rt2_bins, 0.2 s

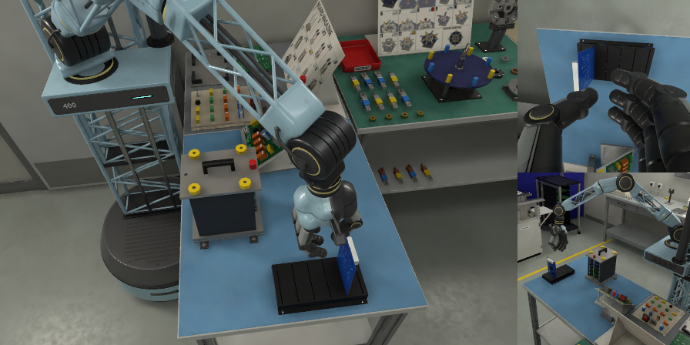R 695 556 239, 0 13 -99, -3 -99 -13, 15, tips 0 -20 176, 30 18 178, 0 18 178, -30 18 178. Base. Camera 1102 378 928, -66 7 -75, 14 99 -4

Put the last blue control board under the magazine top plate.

0 130 155 130 110 128 127 229 128 128 128 128 128 128 128 128 128 128 128 128 128 128 128
